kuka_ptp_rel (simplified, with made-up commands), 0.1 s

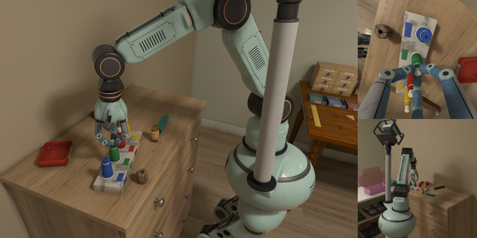R joints -53 25 88 -8 61 45, 331 422 110, 4 1 -100, 98 19 4, 11, tips 0 -13 146, 12 7 147, -13 7 146. Torso joints 287. Base. Camera -140 821 563, 44 -73 -52, -84 -55 6

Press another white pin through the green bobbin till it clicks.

PTP_REL {A1 0.46, A2 -0.75, A3 -0.53, A4 0.46, A5 0.76, A6 -1.27}
GRIP(22.4)
SET_thumb({thumb_x 0.0, thumb_y -3.2, thumb_z 1.0})
SET_index({index_x 4.0, index_y 2.4, index_z 1.1})
SET_middle({middle_x -3.0, middle_y 1.5, middle_z 1.0})
